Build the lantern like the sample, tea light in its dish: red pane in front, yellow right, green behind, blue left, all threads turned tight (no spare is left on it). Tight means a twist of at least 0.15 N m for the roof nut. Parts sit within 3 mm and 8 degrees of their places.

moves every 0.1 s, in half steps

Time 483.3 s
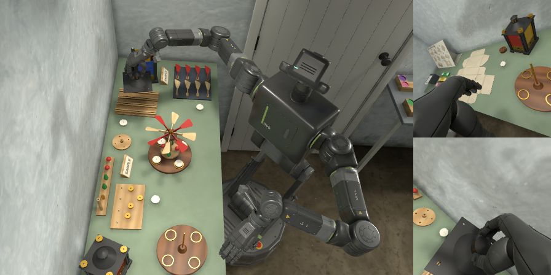C555 R454812551500600499402500481022t516528624i523565626m506565625r490543556l478542551e547781586 L559806352500600500574500567096t515512623i521394624m504394625r487393622l472396602e653770346

R501498614501496502500e530516507
R504498614
R504498614t501522493
R504500616502498499500
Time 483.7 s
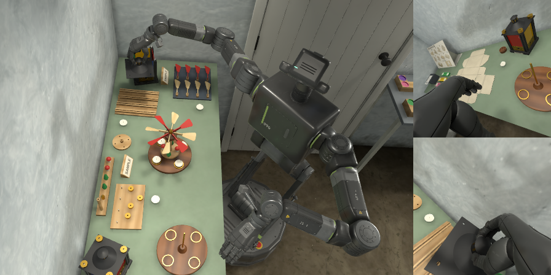C555 R455812575500600499402499479022t516528624i523565626m506565625r490543556l478542551e552784588 L559806352500600500574500567096t515512623i521394624m504394625r487393622l472396602e653770346

R503500617502496499500
R504500614500496500500
R504504614501496502500e479500495
R502512606501496502500
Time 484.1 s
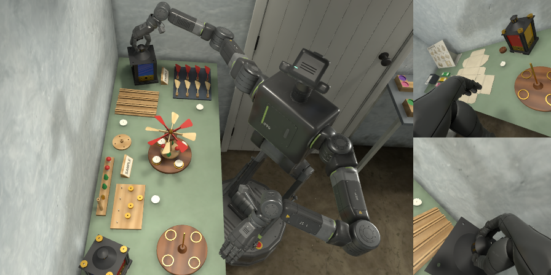C555 R455814599500600498403499477022t515528624i523564626m506565625r490543556l478542551e551783587 L559806352500600500574500567096t515512623i521394624m504394625r487393622l472396602e653770346

R502524597
R503532572502498499500
R503534541
R500526518
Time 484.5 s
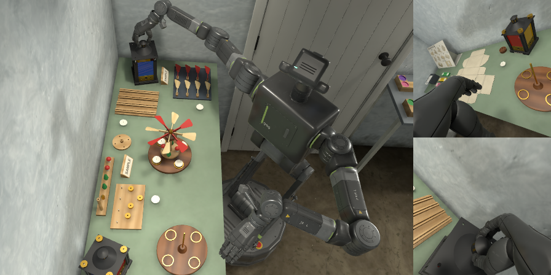C555 R455821613500600498403500475022t515528624i523564626m506565625r490543556l478542551e545782585 L559806352500600500574500567096t515512623i521394624m504394625r487393622l472396602e653770346

hold
hold
hold
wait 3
R502496495
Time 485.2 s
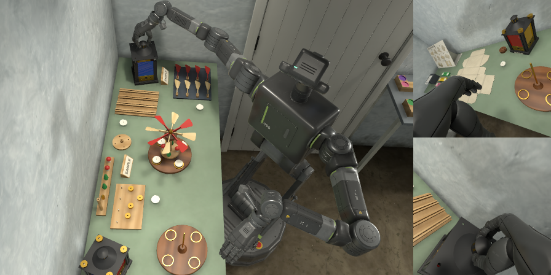C555 R455822613500600499403500475022t515528624i523564626m506565625r490543556l478542551e545783585 L559806352500600500574500567096t515512623i521394624m504394625r487393622l472396602e653770346

R503496492
R501496493
hold
R500496496
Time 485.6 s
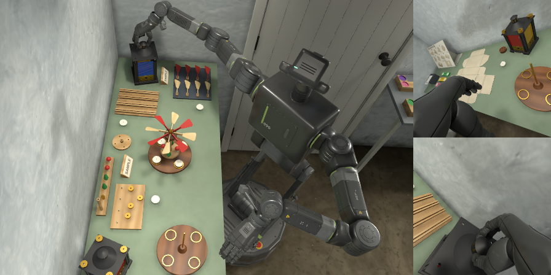C555 R455822613500600499403500475022t515528624i523564626m506565625r490543556l478542551e545783585 L559806352500600500574500567096t515512623i521394624m504394625r487393622l472396602e653770346

hold
hold
R501498497
R500502496498500501500
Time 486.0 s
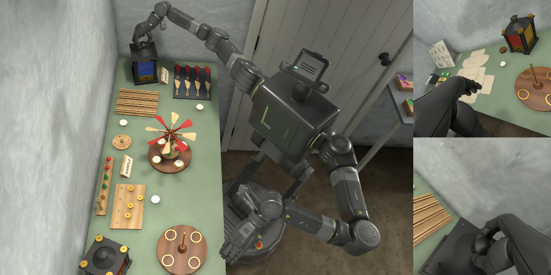C555 R455822612500600499403500475022t515528624i523564626m506565625r490543556l478542551e545783585 L559806352500600500574500567096t515512623i521394624m504394625r487393622l472396602e653770346

R500504496496500502500
R501504497
R501504497
R501504497
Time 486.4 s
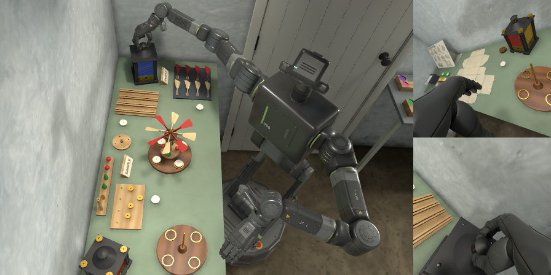C555 R455824612499600497403499475022t515528624i523564626m506565625r490543556l478542551e545784585 L559806352500600500574500567096t515512623i521394624m504394625r487393622l472396602e653770346

R500504496
R501504497
R501504497
R501504497
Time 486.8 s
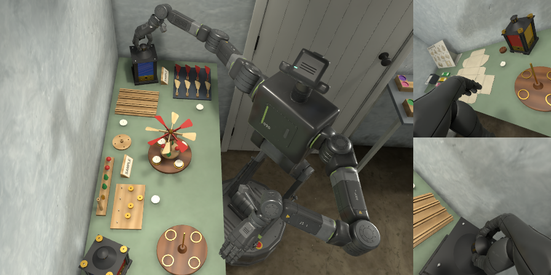C555 R455826612499600497403499475022t515528624i523564626m506565625r490543556l478542551e546785585 L559806352500600500574500567096t515512623i521394624m504394625r487393622l472396602e653770346

R500504496
R500504496
R501502497
R501500497
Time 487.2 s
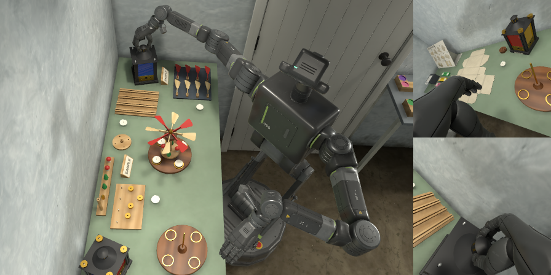C555 R455827612499600497403499475022t515528624i523564626m506565625r490543556l478542551e546785585 L559806352500600500574500567096t515512623i521394624m504394625r487393622l472396602e653770346

R501500497
hold
hold
R501498497500502500500t501515496i499491498m500493498
R501498497500504500500t500504499i500497499m500498499
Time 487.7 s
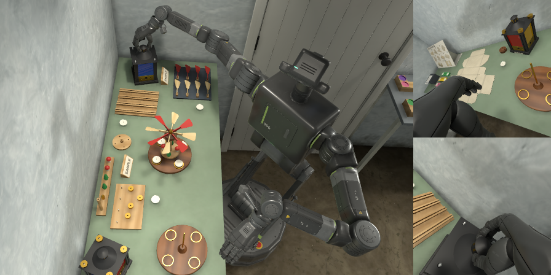C555 R455827612499600497403498476023t515527624i523565626m506565625r490543556l478542551e546785585 L559806352500600500574500567096t515512623i521394624m504394625r487393622l472396602e653770346

Rt500499500i500501500m500501500
Rt500499500i500502500m500501500
Rt500499500i499502500m500502500
Rt500498500i500502500m500502500
Rt500494500i500507500m500507500r500499502l500499501
R501494497t500489500i500511500m500511500r500498504l500498504
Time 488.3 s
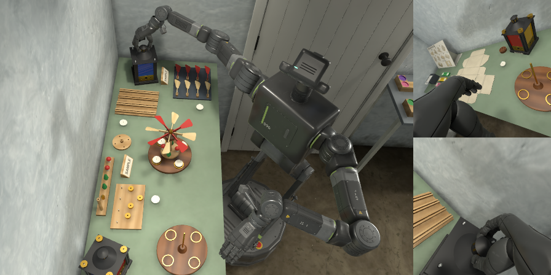C555 R456828612499600497403499477029t515525624i523568626m506568625r490543556l478542551e546786585 L559806352500600500574500567096t515512623i521394624m504394625r487393622l472396602e653770346

R501478497t500491500m500509500r500499503l500499503
R500454496500496500500t500501500i500499500m500499500r500499506l501499505
R497430490r500499505
R496418479l500500503
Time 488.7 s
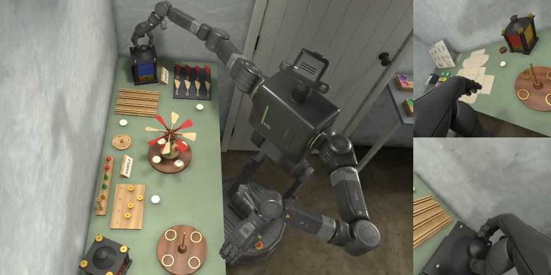C555 R455820612499600497403498475040t515519624i523574626m506574625r490541563l479540556e545783586 L559806352500600500574500567096t515512623i521394624m504394625r487393622l472396602e653770346

R494426447502504499500r500500502l500500502
R491446415502506499500r500500502l500499502
R488476392500510500500l501499502
R488500386500512500500e520516504
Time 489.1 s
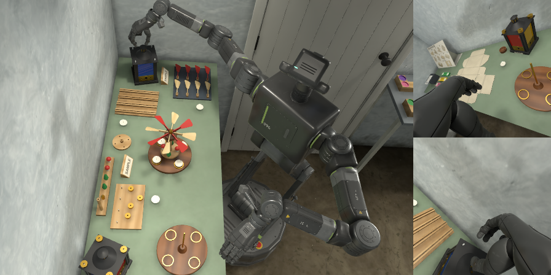C555 R454809598499600498402499479036t515521624i523572626m506573625r490540565l478539559e549781587 L559806352500600500574500567096t515512623i521394624m504394625r487393622l472396602e653770346

R487518384500512500500
R487524384500510500500
R487528384500510500500
R488526386500510500500
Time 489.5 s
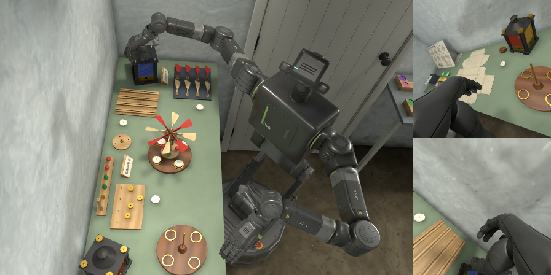C555 R451814574499600499401499487036t515521624i523572626m506573625r490540566l479539559e551782587 L559806352500600500574500567096t515512623i521394624m504394625r487393622l472396602e653770346

R488526387498510501500e479498493
R488526386497510499500
R489526385498510501500
R493528383500510500500
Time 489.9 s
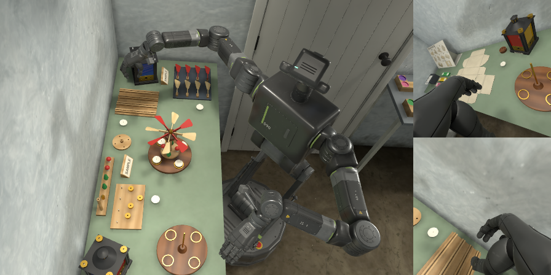C555 R449819555499600498400499493036t515521624i523572626m506573625r490540566l479539559e545780586 L559806352500600500574500567096t515512623i521394624m504394625r487393622l472396602e653769346

R496528386500510500500
R498528385500510500500
R501528386500510500500e437480469
R503526385500510500500e431478461
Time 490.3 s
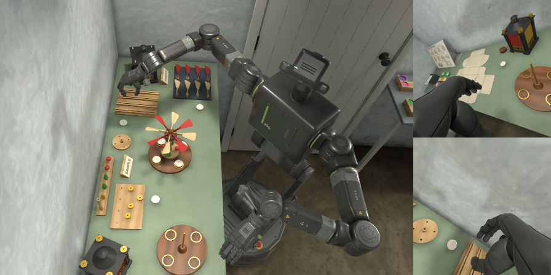C555 R448826529499600499400499501036t515521624i523572626m506573625r490540566l479539559e534775581 L559806352500600500574500567096t515512623i521394624m504394625r487393622l472396602e653770346

R505526388500512500500
R509528384500512500500
R511528387499510498500
R514526386499510498500
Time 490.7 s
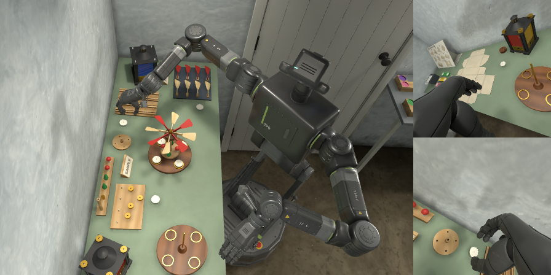C555 R450832506499600499400499508036t515521624i523572626m506573625r490540566l479539559e518769570 L559806352500600500574500567096t515512623i521394624m504394625r487393622l472396602e653770346

R517526386500510500500
R519526386498510501500
R521526389500510500500e437478400
R523526390500510500500e442480393
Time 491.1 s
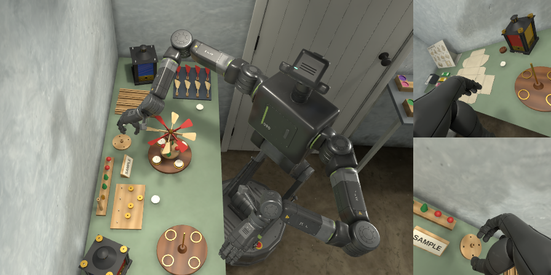C555 R453838483499600499401500515036t515521624i523572626m506573625r490540566l479539559e504764551 L559807352500600500574500567096t515512623i521394624m504394625r487393622l472396602e653770346

R526526391500510500500e448490383
R528528390500512500500e458498385
R529526392500510500500e467502380
R530526391500510500500
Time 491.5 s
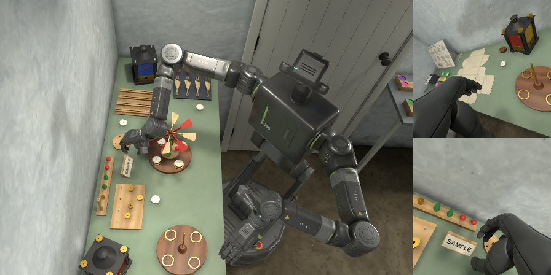C555 R458844461500600499403500522036t515521624i523572626m506573625r490540566l479539559e495763527 L559807352500600500574500567096t515512623i521394624m504394625r487393622l472396602e653770346

R530526391500510500500
R530528391500510500500
R530532394500512500500
R528538399498512501500e513532382
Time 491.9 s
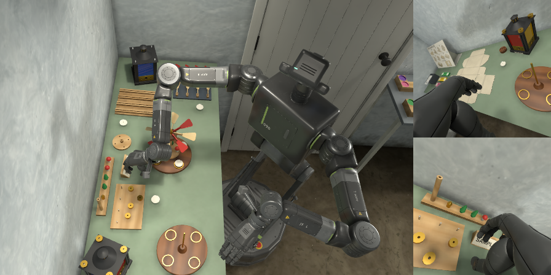C555 R464850439500600500405500530036t515521624i523572626m506573625r490540566l479539559e493768503 L559807352500600500574500567096t515512623i521394624m504394625r487393622l472396602e653770346

R526544409498510501500
R521546425
R514546453500502500500
R507538474
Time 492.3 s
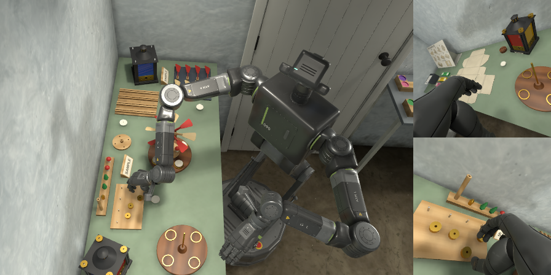C555 R468860423500600500406500534036t515521624i523572626m506573625r490540566l479539559e498775485 L559807352500600500574500567096t515512623i521394624m504394625r487393622l472396602e653770346

R501522493
hold
hold
hold
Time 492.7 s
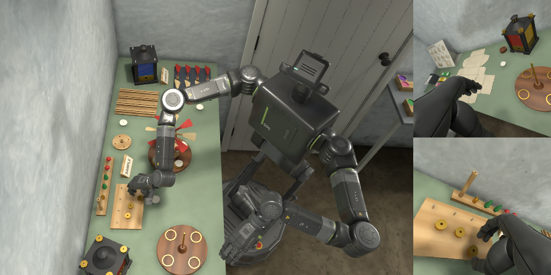C555 R468863422500600500406500534036t515521624i523572626m506573625r490540566l479539559e498778483 L559807352500600500574500567096t515512623i521394624m504394625r487393622l472396602e653770346

R501498502
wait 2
R503498505
hold
R501498506
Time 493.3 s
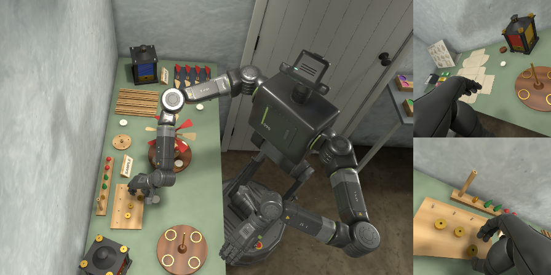C555 R468863422499600500406500534036t515521624i523572626m506573625r490540566l479539559e498778484 L559807352500600500574500567096t515512623i521394624m504394625r487393622l472396602e653770346

hold
hold
hold
R501510502
R501520502499500498500
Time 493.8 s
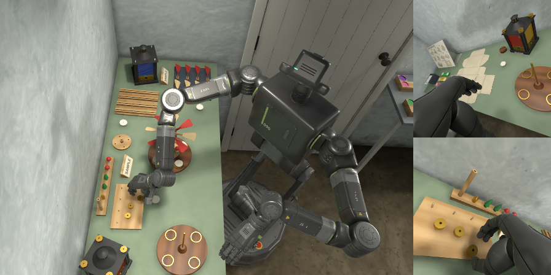C555 R468865423500600500406500534036t515521624i523572626m506573625r490540566l479539559e498778484 L559807352500600500574500567096t515512623i521394624m504394625r487393622l472396602e653770346

R501526502
R498524501t500503500i500496500m500498500
R501524502t500505500i500494500m500496500e506510490
R501520502t500505500i500494500m500496500
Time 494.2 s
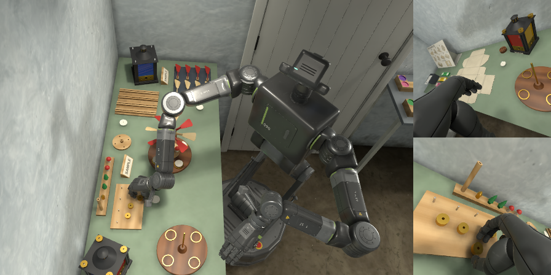C555 R468870422500600499406501534030t515524624i523568626m506570625r490540566l479539559e499781482 L559807352500600500574500567096t515512623i521394624m504394625r487393622l472396602e653770346

Rt500505500i500494499m500496500
R502504504t500504500i500494499m500496500
Rt500504500i500494500m500496500
Rt500504500m500496500
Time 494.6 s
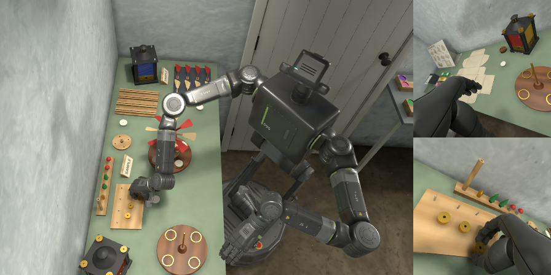C555 R468871422500600499406500534020t515528625i524562626m506565625r490540566l479539559e500782482 L559807352500600500574500567096t515512623i521394624m504394625r487393622l472396602e653770346

Rt500499500i500502500m500496500
Rm500495500
Rt500504499i500496499m500499500
Rt501511498i500493499m500499499r500500499l500500499
